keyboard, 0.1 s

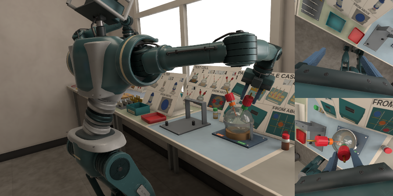R 402 259 936, -22 91 36, 84 36 -41, 38. L -105 69 1374, 0 100 1, 72 0 -70, 110. Base. Camera 448, -2 23 97, 100 9 0

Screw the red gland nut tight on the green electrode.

R> z13
